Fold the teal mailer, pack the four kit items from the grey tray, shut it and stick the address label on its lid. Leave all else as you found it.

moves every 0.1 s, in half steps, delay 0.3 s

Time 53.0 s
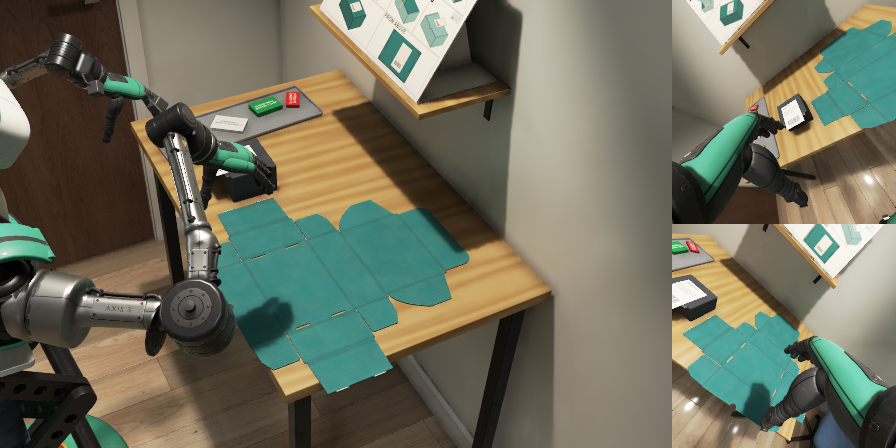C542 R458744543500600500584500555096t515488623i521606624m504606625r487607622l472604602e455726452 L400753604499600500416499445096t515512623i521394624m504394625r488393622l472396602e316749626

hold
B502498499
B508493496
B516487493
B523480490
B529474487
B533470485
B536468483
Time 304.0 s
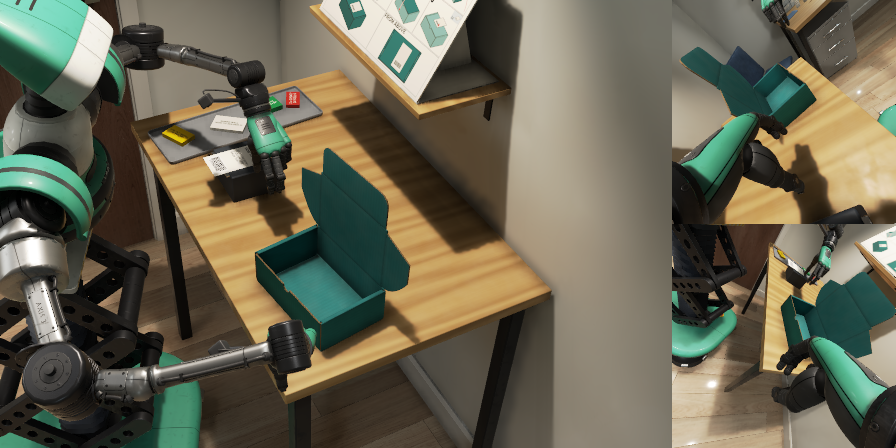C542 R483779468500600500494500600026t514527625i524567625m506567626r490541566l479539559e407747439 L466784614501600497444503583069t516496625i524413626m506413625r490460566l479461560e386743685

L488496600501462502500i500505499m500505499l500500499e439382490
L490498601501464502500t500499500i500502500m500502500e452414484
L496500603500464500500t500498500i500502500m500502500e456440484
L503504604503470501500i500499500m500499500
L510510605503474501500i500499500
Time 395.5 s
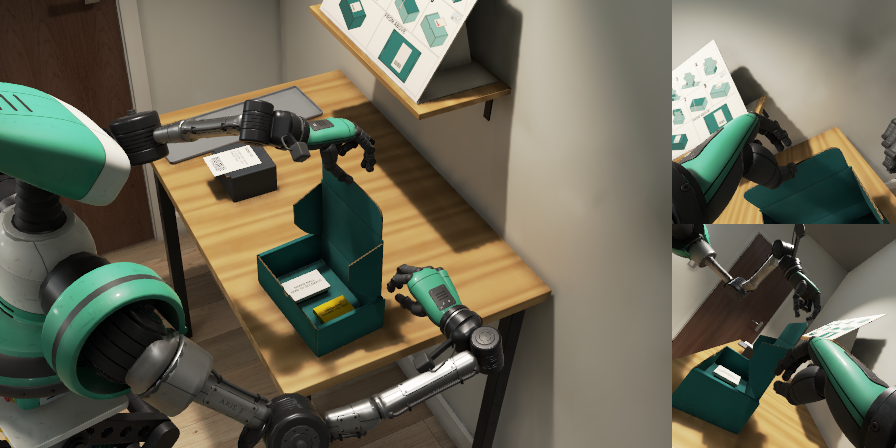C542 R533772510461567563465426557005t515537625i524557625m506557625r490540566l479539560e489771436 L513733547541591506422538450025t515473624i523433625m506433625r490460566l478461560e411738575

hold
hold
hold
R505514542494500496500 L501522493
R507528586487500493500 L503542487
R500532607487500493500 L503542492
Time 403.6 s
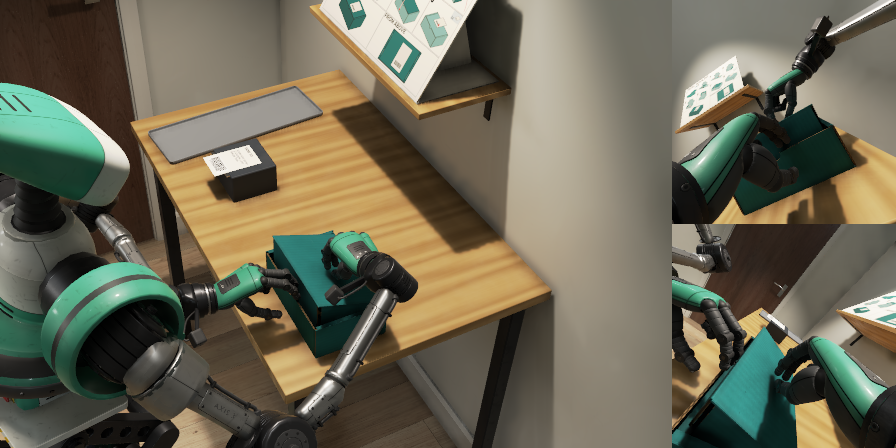C542 R504784536479589540457455578003t516539624i523557625m506557625r490540566l479539560e483778435 L480795524572566520441574467039t515480624i524427625m506425626r490460566l479461560e379778575

L495500498504500494500t500492499i500503500m500504499r500500499l500500499e501498502
L484498495507500487500t501484497i499507499m500508498r500500497l500500497e496500502
L471492488510500479500t502478495i499511498m500512497e490506498
R499506498497502499500t500495501 L462484499509498478500t501482495i499510498m500510497r500500497l501499497e480504505
R496512493494508496500t499496501 L461472538509496487500t499509503i501497501m500497502r500500502l500500502e463484530
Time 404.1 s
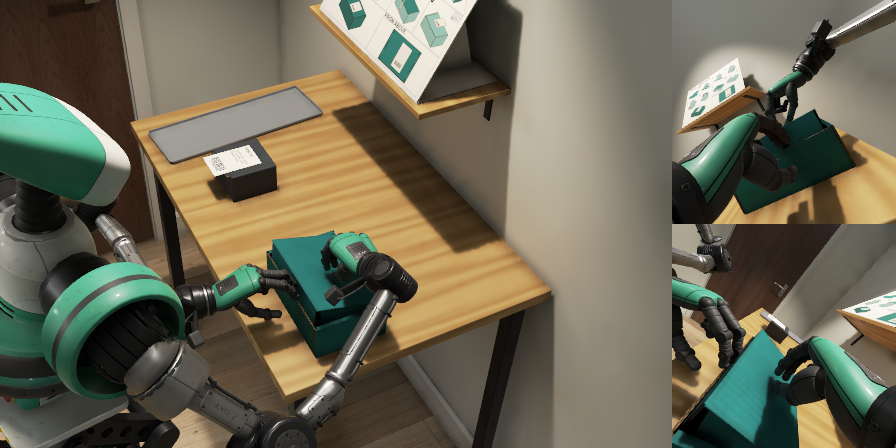C542 R504785536478589540457455578008t520534625i523557625m506557625r490540566l479539560e483778435 L479795524575562522445578469028t515472623i523430625m506429625r490460565l479461558e379778575

R496518491494512496500t498497501 L464466574i501496502m500495503r500500502l500501502e446464549
R495520494494508496500t498497501 L467464590504496498500t499514504e436452555
R496522496494504496500t498497500 L464470592502494499500r500500501l500500501e430450549
R496518497494502496500t498498500 L462476593502494499500e425448542
R496518497 L463484595503494501500e420446536
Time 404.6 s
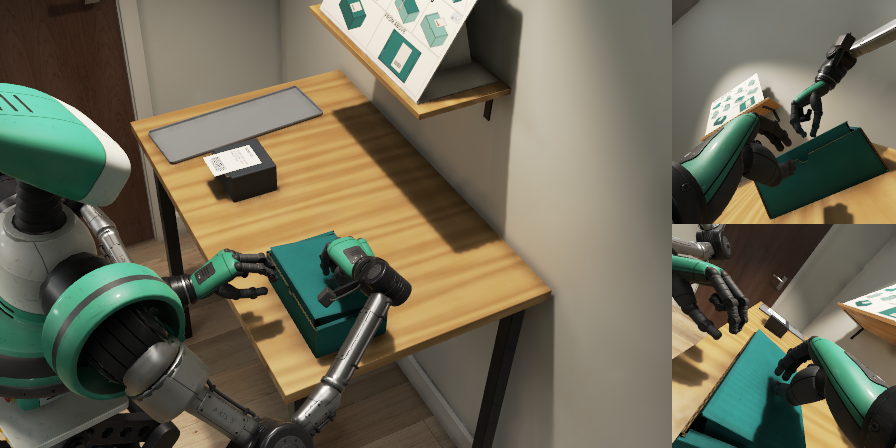C542 R503788535483592536461460583008t517534625i523557625m506557625r490540566l479539560e482779432 L468786538581552528455585473025t515473625i524433626m506432625r490460565l478461558e368772584

R497516499t498498501 L463492595504496500500e418446528
R497516499 L461496596504496498500e418444519
R498516501 L459500597502496499500e420446511
L462498598502496499500e424446505
L462500598503496501500
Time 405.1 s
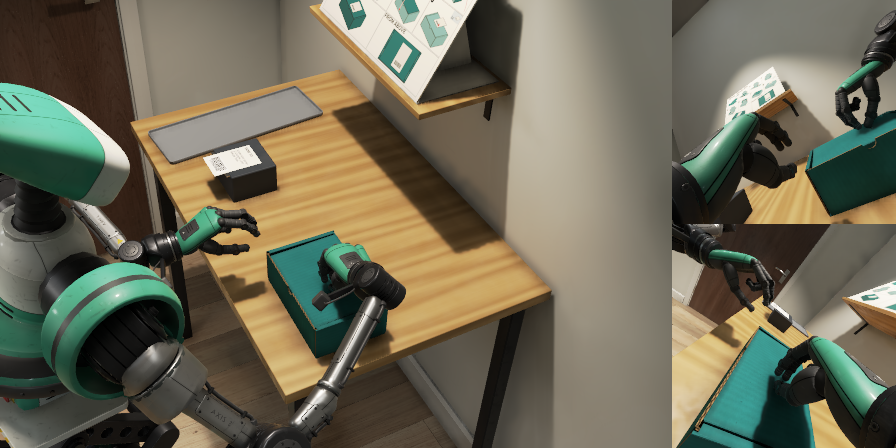C542 R503791533485592535461462584004t515538624i523557625m506557625r490540566l479539560e481779430 L459783561580551532456586474026t515474625i524433626m506432626r490460566l478461559e347758593

Rt500493502 L462496598503494501500
L460498599
Rt499492502 L462498598502496499500
L462498598502496499500
L461498596502496499500
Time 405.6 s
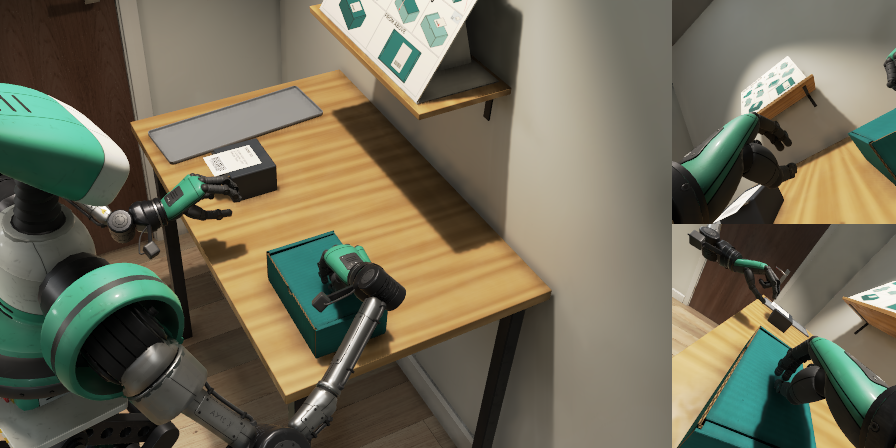C542 R503791533485593535461462584003t515539624i523557625m506557625r490540566l479539560e481779430 L448783586579551536457586473026t515474625i524433626m506432626r490460566l478461559e328745592

Rt499491502 L460498599503496501500
L455500592503494501500
L442502581504492498500
L428508561504492500500
Rt500491501 L415518532506490499500
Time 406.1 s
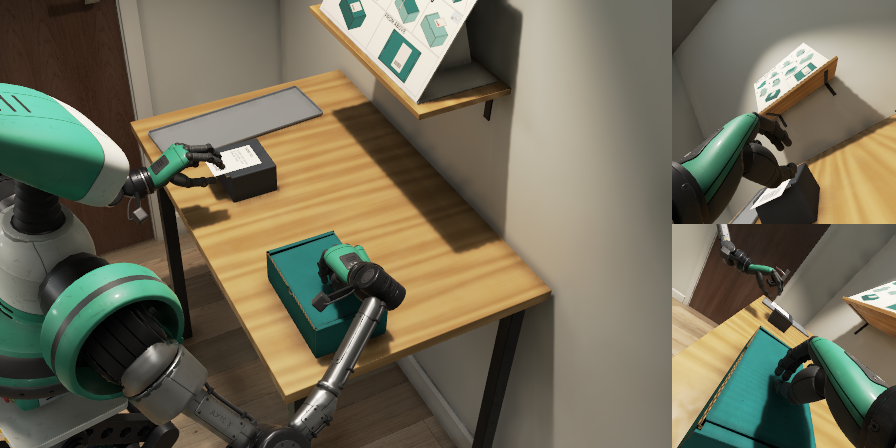C542 R503791533485593535461462584004t515538624i523557625m506557625r490540566l479539560e481779430 L436782612577549540458587474026t515474625i524433626m506432626r490460566l478461559e317736587

L427534515506490499500
Rt500490502 L474562515
L513572518500498500500
L519546511
hold
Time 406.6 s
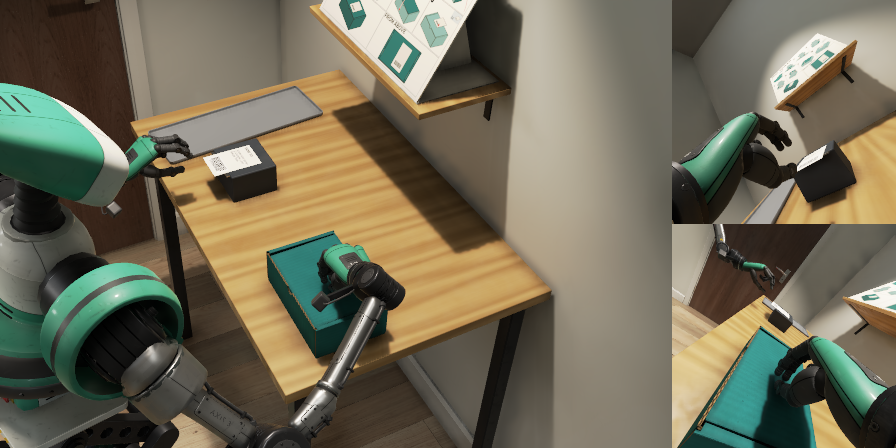C542 R503791534485593535461462584005t514537623i523557625m506557625r490540566l479539560e481779430 L419789621575546548461589475026t515474625i524433626m506432626r490460566l478461559e312733584

hold
Rt499490503 L500500500
hold
hold
L504504503
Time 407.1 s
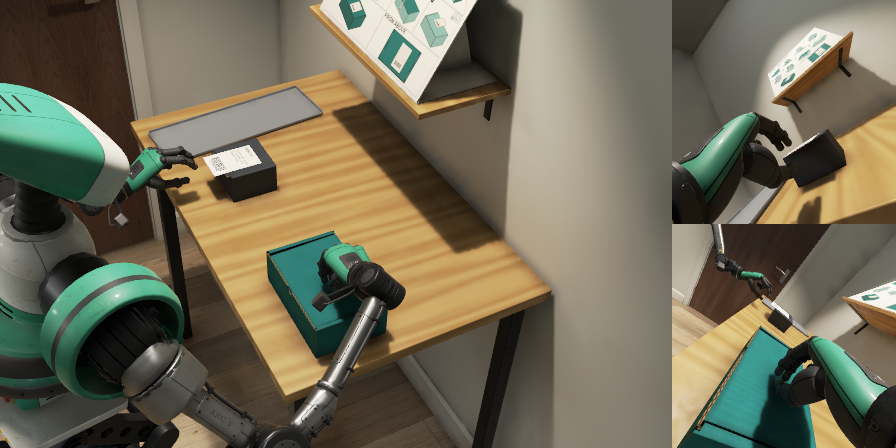C542 R503791534485593535461462584005t515537624i523557625m506557625r490540566l479539560e481779430 L421795622575547548461589475026t515474625i524433626m506432626r490460566l478461559e315737586

hold
Rt500489502 L502502504
hold
hold
R499506503t500487502i500502500m500502500
R499498503t500481502i500507501m500507500
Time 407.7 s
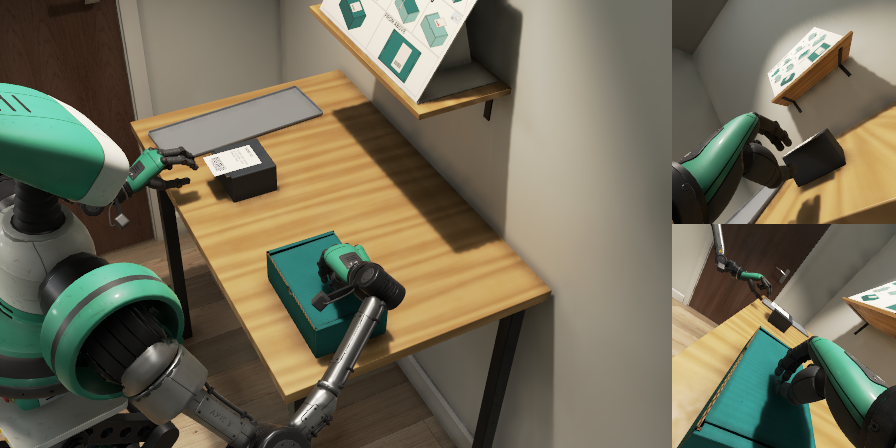C542 R503790534485593535461462584005t515537624i523557625m506557625r490540566l479539560e481779430 L421795623575547548461588475026t515474625i524433626m506432626r490460566l478461559e316737586

R501490502t500480501m500507500
R506482495497500499500t500482501 L505498502
R521474480488500495500 L529498512
R538464465479498490500t500502500 L553500525
R552462456471498488500t500510499 L553500525e537516520
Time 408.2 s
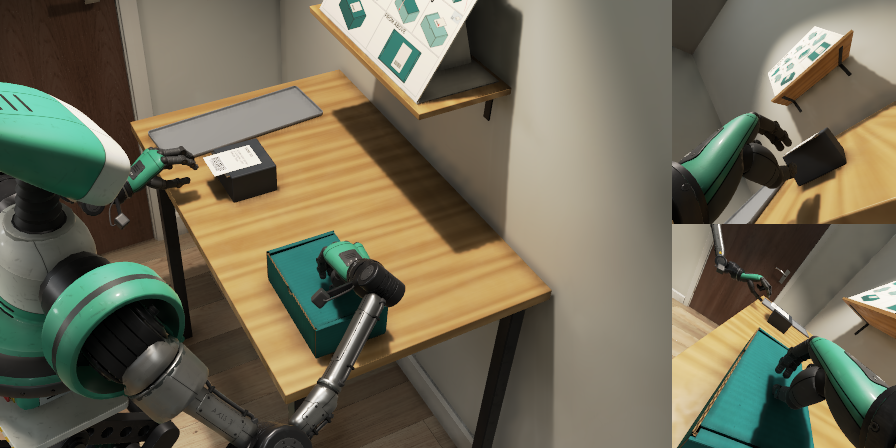C542 R503789534484593534461463584025t515524625i523563626m506563625r490540566l479539560e482778431 L421795623574547548461588474026t515474625i524433626m506432626r490460566l478461559e316737586

R558464451468498485500t500511499 L537500520
R561464447467498483500t500508499 L528498515
R555464450468498485500 L524500512
R536476469479498490500 L516498505
R512492489 L505500502
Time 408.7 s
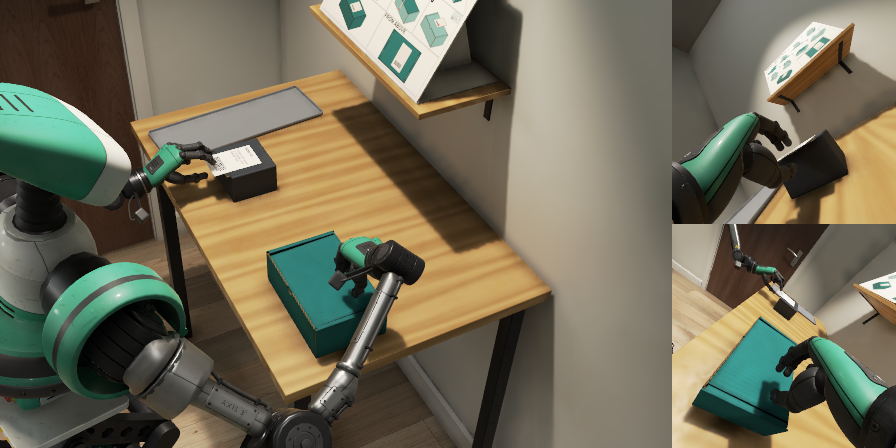C542 R517779521496599509457490590022t515527625i523564626m506564625r490540566l479539560e492766432 L433795629575547548461588475026t515474625i524433626m506432626r490460566l478461559e323741590

hold
Lt500496500i500503500m500503500
Lt500494500i500506500m500505500
Lt500494500m500506500
Lt500495500i500506500m500506500
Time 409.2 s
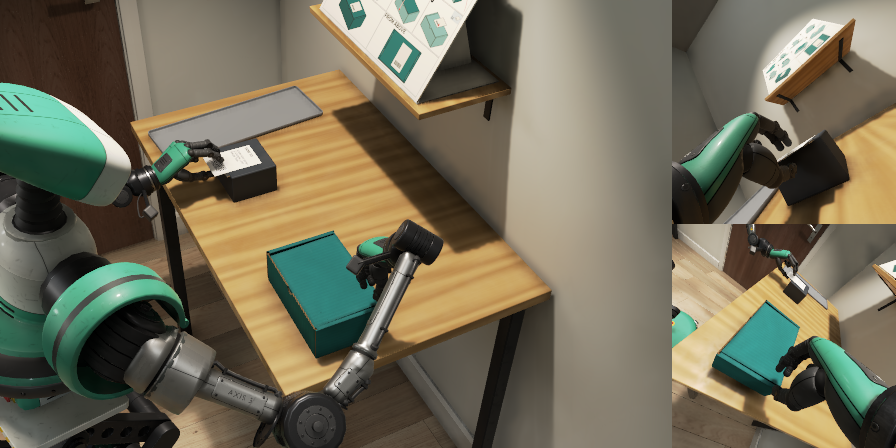C542 R521776517500600500456500590020t515529624i523564626m506564625r490540566l479539560e494762433 L435795630575547548461588475025t515473625i524434626m506433626r490460566l478461559e325742591

Lt500495500i500506500m500506500
Lt500495500i500506500m500506500
Lt500495500i500506500m500506500
Lt500495500i500506500m500506500
Lt500495499i500501499m500501499
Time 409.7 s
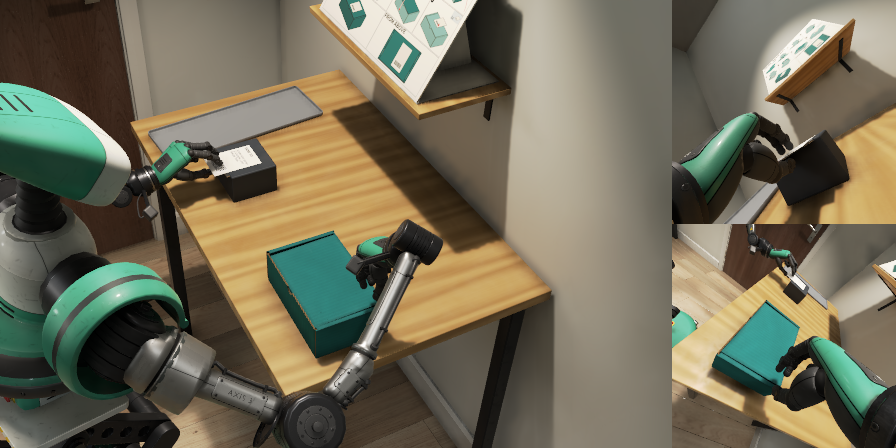C542 R521776517500600500456500590020t515529624i523564626m506564625r490540566l479539560e494762433 L435795630575547548461588475008t515465625i524442626m506441626r490460566l478461559e325742591

Li499504498m500503498
Lt501490496i498507497m499506497r500499498l501500499
Lt501486494i497511496m499509496r500500497l501500497
Lt501485494i497511496m499510495r500500497
Lr500500497l501500497
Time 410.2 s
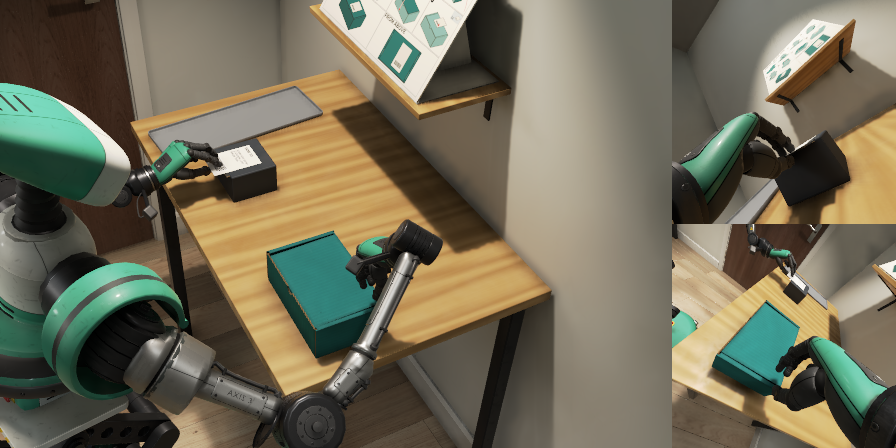C542 R521776517500600500456500590020t515529624i523564626m506564625r490540566l479539560e494762433 L435795630575547548461589475000t515460624i524445626m507445626r490460566l478461559e325742591

Lr500500497
Lt502487495r500500497l501499498
R499500503 Lr500500497l500500498
Ll500500498
Lr500499497l500500498
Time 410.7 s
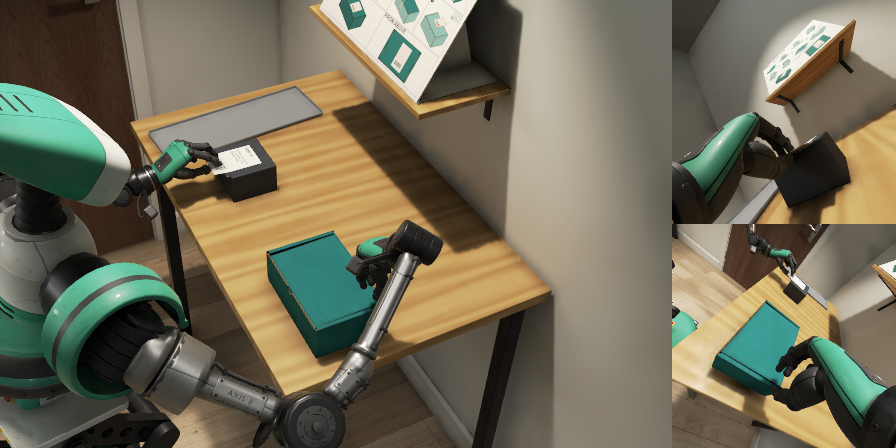C542 R521776517500600500456500590020t515529624i523564626m506564625r490540566l479539560e494762433 L435795630575546548461589475000t515458623i523446626m506446625r490460561l479461555e325742591

hold
hold
L488500495r499499499l500499499
L477494489
L468490485
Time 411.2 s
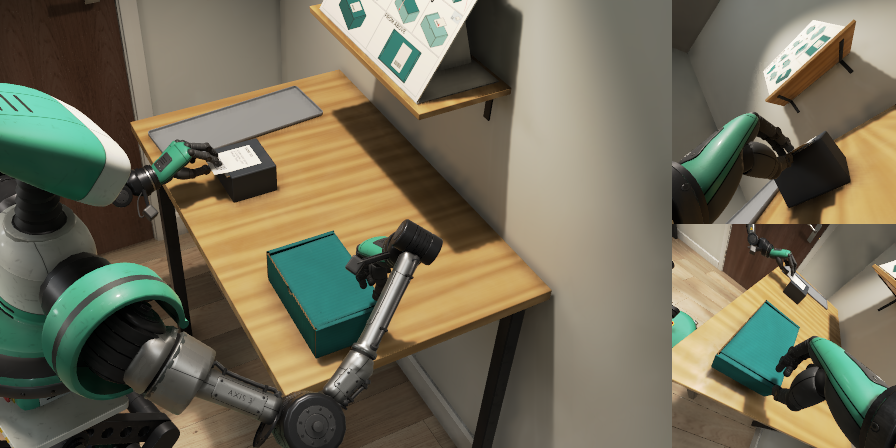C542 R521777517500600500456500590020t515529624i523564626m506564625r490540566l479539560e494762433 L435795630575546548461589475000t515458623i523446626m506446625r490459557l479460552e325742591

L468486485r500498499l500499499
L468478485
L467468483
L466458481
L466450481
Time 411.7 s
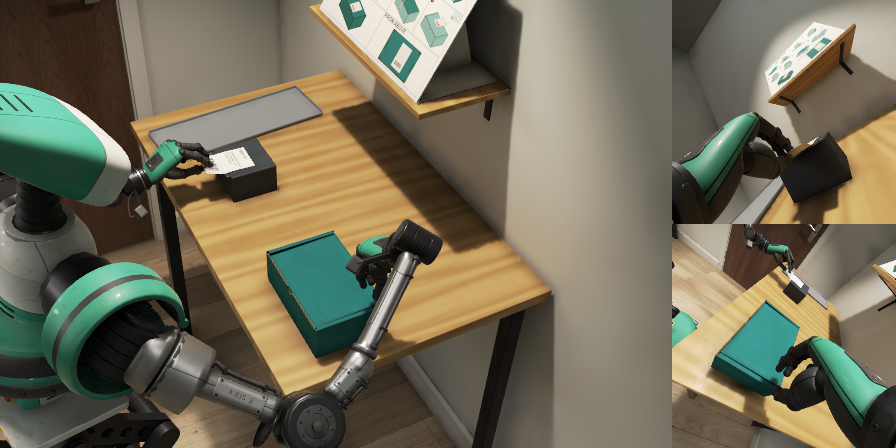C542 R521776517500600500456500590020t515529624i523564626m506564625r490540566l479539560e494762433 L429792627574547548461588475000t515458623i523448625m506447625r490458556l478459551e318738588

L477440476
L493434468
L525434461
L556438456t501487495m500506497
L579450456
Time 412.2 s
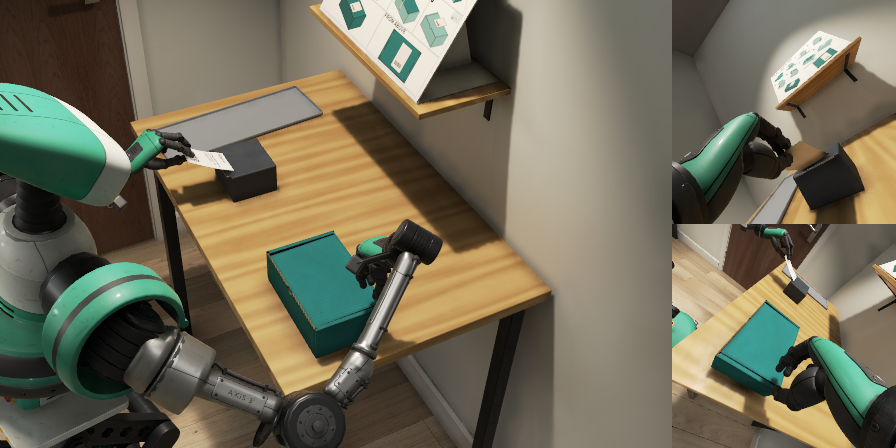C542 R521776517500600500456500590020t515529624i523564626m506564625r490540566l479539560e494762433 L421779621574547548461588474000t515458624i523448625m506448624r490457556l478459550e308729581

L590466457
L596484460
L598494464
L600498463e593542543
L600498463e601538536
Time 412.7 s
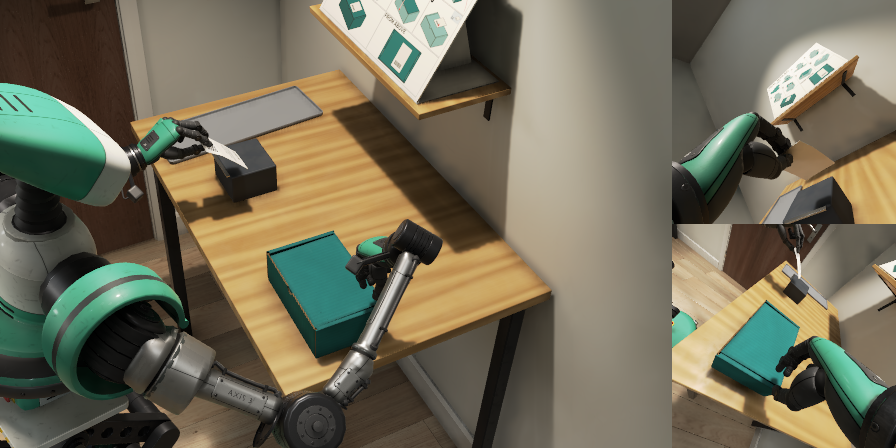C542 R521777517500600500456500590020t515529624i523564626m506564625r490540566l479539560e494762433 L439767610574547547460588474000t515458624i523448625m507447624r490457556l478459550e318735588

L596498456e603536527
L590500448e600536517
L572498430e593534507
L555500414e585534500
L546500405e584532493
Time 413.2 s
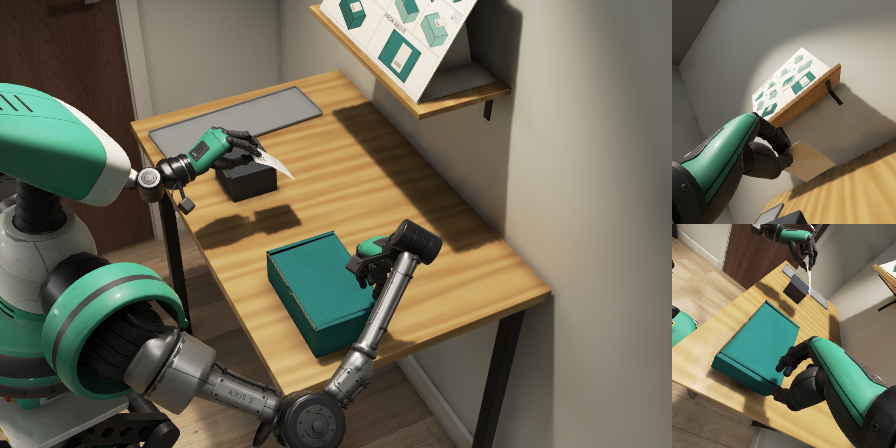C542 R521777517500600500456500590020t515529624i523564626m506564625r490540566l479539560e494762433 L466767599574547547460588474000t515458624i523448625m507447624r490457556l478459550e344746596

L544498401e585534486
L543500402e586534479
L543500402e587534472
L543500402e588532465
L543498402e588528458
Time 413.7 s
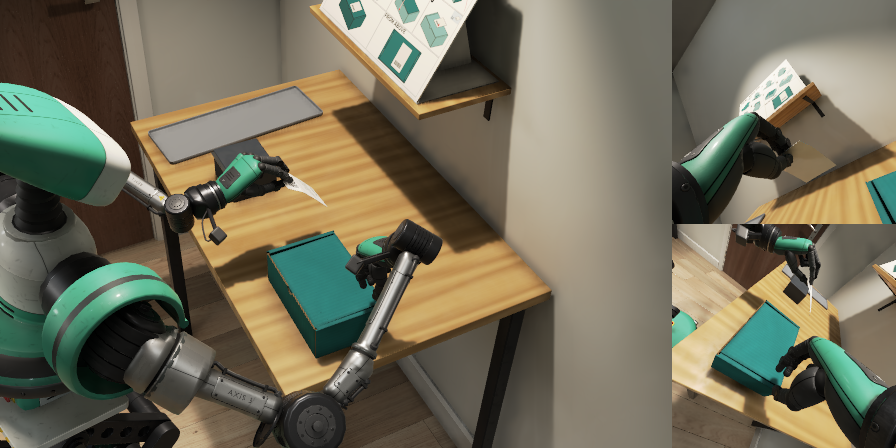C542 R521776517500600500456500590020t515529624i523564626m506564625r490540566l479539560e494762433 L481766573574547548460588474000t515458624i523448625m507447624r490457556l478459550e367755594

L542498401e588526451
L542500401e584524444
L543500402e579522438
R500498500 L539498409e571516437
L522498442
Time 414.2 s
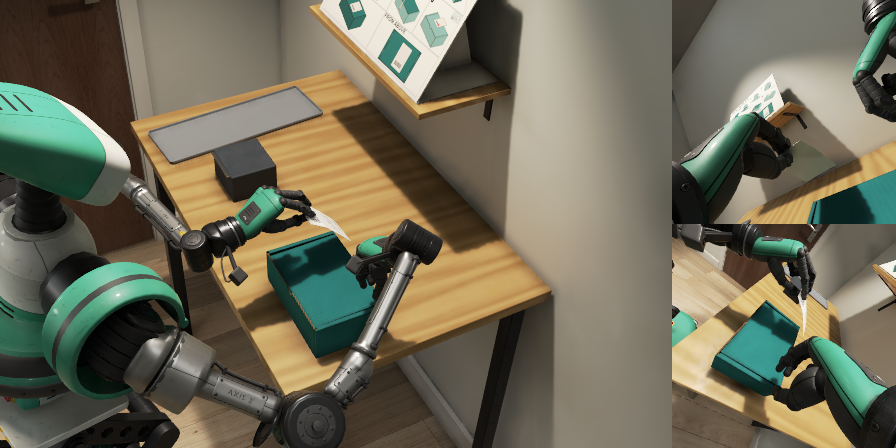C542 R521777517500600500456500590020t515529624i523564626m506564625r490540566l479539560e494762433 L492766550574547548460588474000t515458624i523448625m507447624r490457556l478459550e390762582

L507498479
hold
hold
hold
L500500500
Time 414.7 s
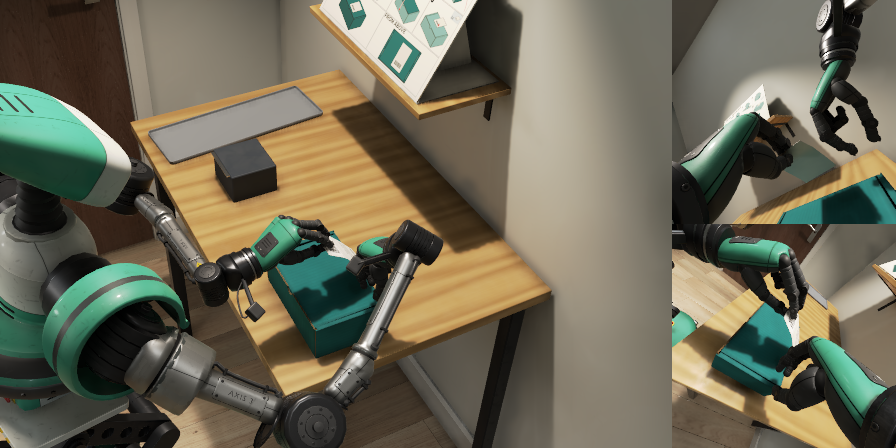C542 R521777517500600500456500590020t515529624i523564626m506564625r490540566l479539560e494762433 L499766534574547548460588474000t515458624i523448625m507447624r490457556l478459550e400764573

hold
L499498498
hold
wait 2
L496526500
L491550500
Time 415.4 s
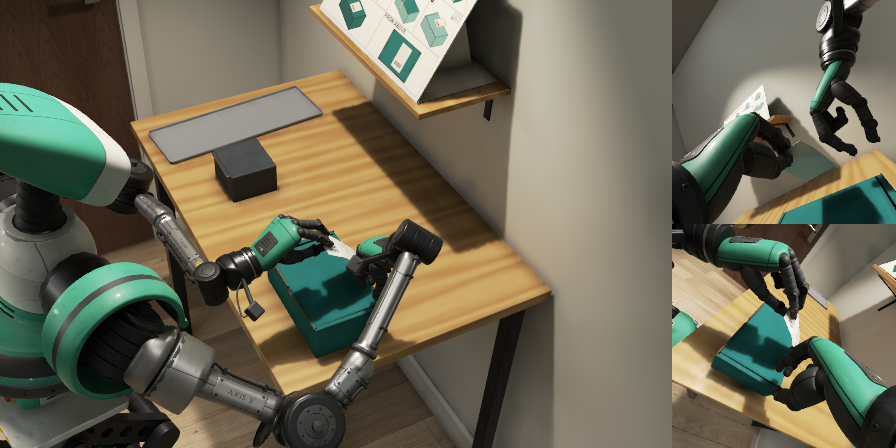C542 R521777517500600500456500590020t515529624i523564626m506564625r490540566l479539560e494762433 L499766534574547547460588474000t515458624i523448625m507447624r490457556l478459550e400764573

L493550499
L496534500
L494526496t500487495i499508497e498506496
R498500505 L491526496e498504496
R484500535 L488524495
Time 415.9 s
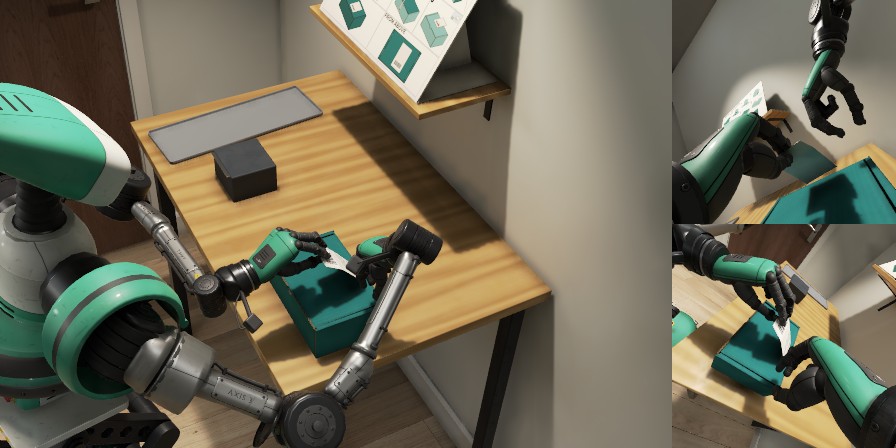C542 R521777517500600500456500590020t515529624i523564626m506564625r490540566l479539560e494762433 L497776534574547547460588474000t515458624i523448625m507447624r490457556l478459550e398768572

R470500564 L486524494
R461502582 L487522496
R463504582500498500500 L488522495
R469512567 L488524495
R477522547 L490522494
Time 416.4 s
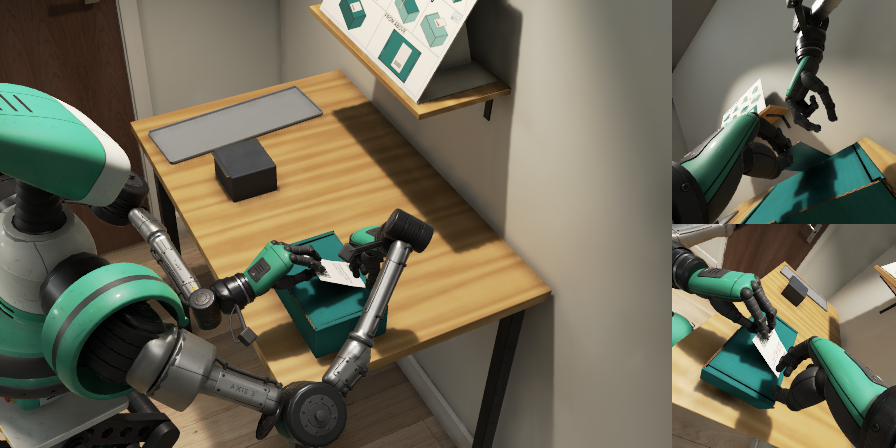C542 R516777528500600500456500590020t515529624i523564626m506564625r490540566l479539560e494763442 L494782533574547548460588474000t515458624i524448625m507447624r490457556l478459550e397770571

R486534530 L494512496
R489538519
R496540509
R499538503 L500500500
R500530500
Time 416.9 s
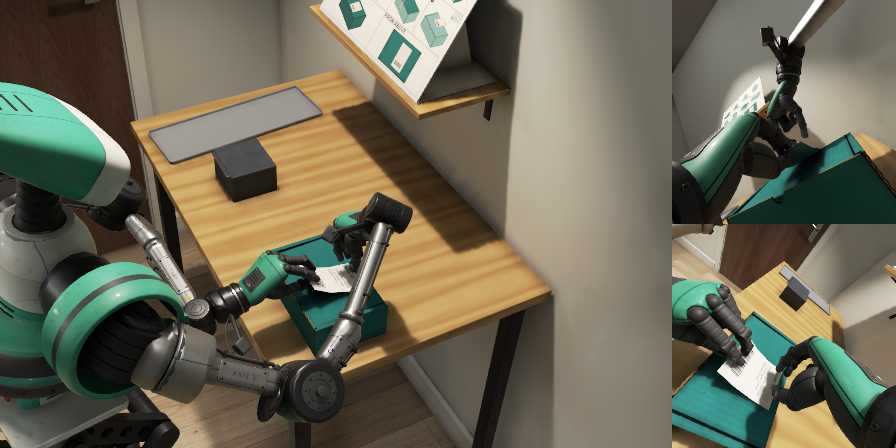C542 R511784540500600500455500589020t515529624i523564626m506564625r490540566l479539560e493765450 L492786532574547548460588475000t515458624i524448625m507447624r490457556l478459550e395773570

R499522498
R499516498
R500516500
R500520500
R500526500
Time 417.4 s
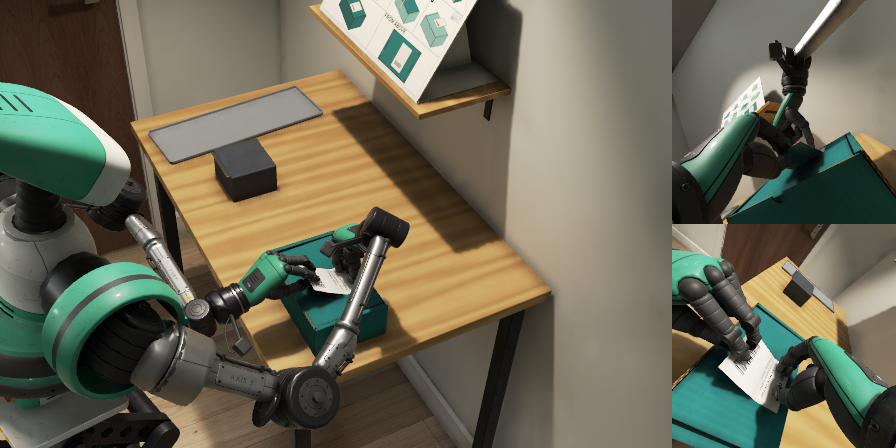C542 R511791541500600500455500589020t515529624i523564626m506564625r490540566l479539560e491768449 L492786532574547548460588474000t515458624i524449625m507447625r490457556l478459550e395773570

R500528500i501501499
hold
hold
hold
Rt500505499i499498500m500498499r500500499l500500499 Lt500490496i499505498m499505498
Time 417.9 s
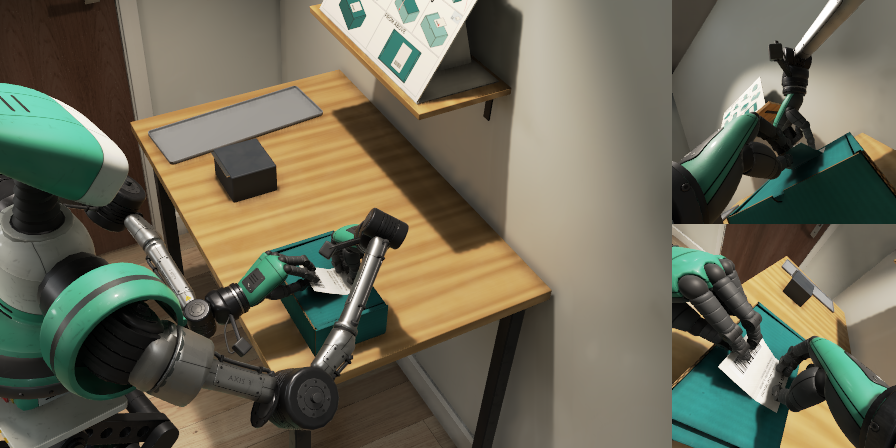C542 R511791541501600500455500589020t515529624i524564625m506564625r490540566l479539560e491768449 L492786532574547548460588475000t515459624i524449625m507447625r490457556l478459550e395772570

Rt501511497i499495499m500495498r500500497l500500497 Lt500496499i500502500m500502500
Rt501514496i499493498m500493498l501500497 Lt500501500i500499500m500499500
Rr500500497 Lt500501500i500499500
Rm500498500r500500497l501501497 Lt500502500i500497500m500498500
Rt499492503i501507503m500507503r500500502l500500502 Lt501502500i500497500m500497500
Rt498486505i501509503m500510504r500500502 Lt500506500i500493500m500494500r500501501l500501501
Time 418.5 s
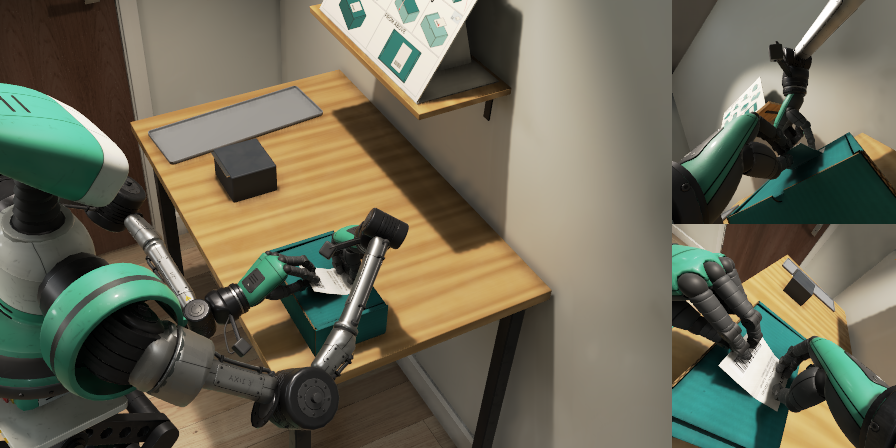C542 R511791540501600500455501589011t516532623i523559623m506559623r490540564l479539557e491768449 L492786532574547548460588475000t514460624i524448625m507446625r490457556l478459550e395773570

Rt498483505i501512504m500512504l500500504 Lt500507500i500493500m500494500r500501502l500501503
Rt498482505i501513504m500511504r500500502l500500502 Lt500507500r500502506l501502506
Rt498480505i501512504m501510504 Lt500505500r500501504
R503502501500500500500t497480504i502512503 Lt500503500r500501507
Rt497480503m501507503 Lr500501505l500500502
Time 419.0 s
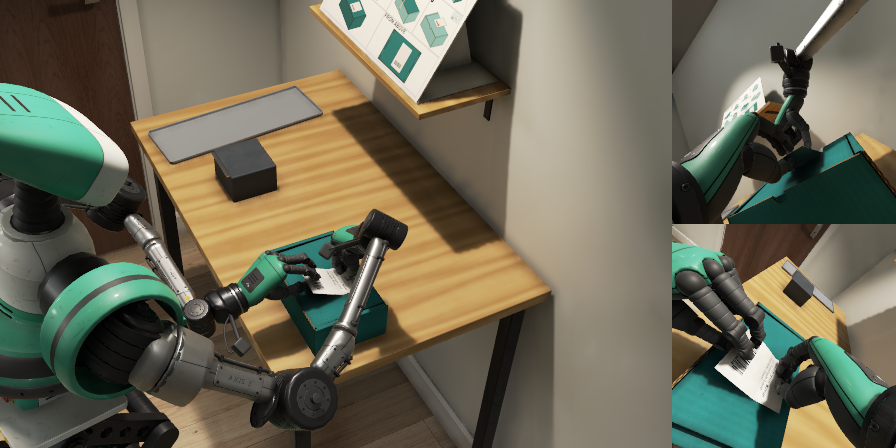C542 R510791541500600501455499589007t516539622i523560624m506562624r490540564l479539559e491768449 L492786532574547548461588475012t515467624i524440625m507440625r490458557l478460552e395773570

Rt498484501i501503500 Lr500501503l500500502
Rt498490501i499495499m500501501 Lr500500501
Rt498494500i499493498 Lt500499500r500500501l500500502
Rt499498500m500499500
R503518496498500501500t499501499m500498499 Lt500498500
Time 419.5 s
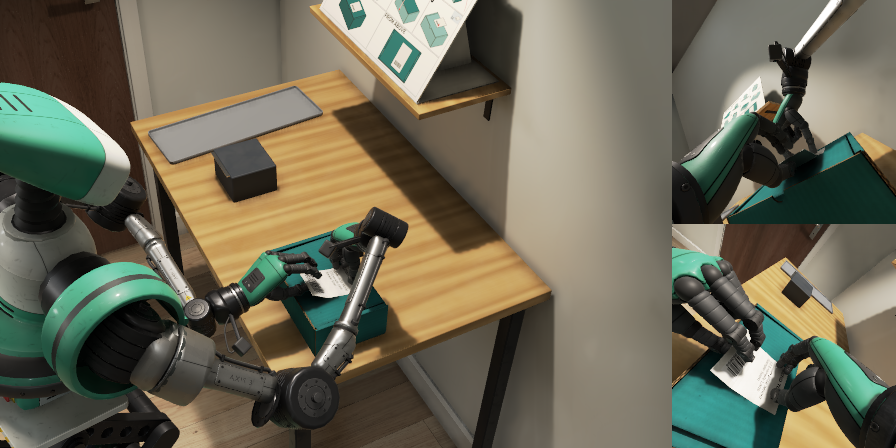C542 R510791542501600502455499589034t514521626i525571627m507569627r490540566l479539560e491768449 L492786532574547547460588474017t515471624i524439625m507439625r490460565l478461558e395773570

R502532490496500502500t500503500m500497499 L502502499
R501538488t500505500m499497499 L498502496t499498500
R501538493t501505500m499497499 L493502495
Rt502505500m500497499 L487502493
R501538497497500504500t502505500 L484500490t499497499
